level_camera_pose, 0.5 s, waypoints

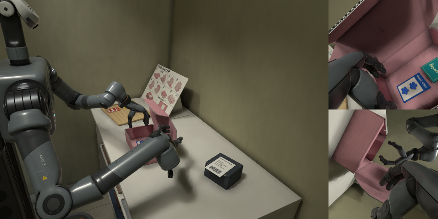R 56 517 839, 60 15 79, -80 2 60, 50, tips 17 13 124, 27 80 125, 6 80 124, -16 80 121. L -117 568 1033, 1 100 0, -92 1 -39, 66, tips 17 -6 124, 27 -88 125, 6 -89 124, -16 -89 121. Base. Camera 681, 1 42 91, 100 -3 0
R514629460560515579420502560050t500500500i500500500m500500500r500500500 L471642508501600500408501461066t500500500i500500500m500500500r500500500 B500500500

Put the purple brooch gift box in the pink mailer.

L454642547501600500409500459069t500501500i500499500m500499500
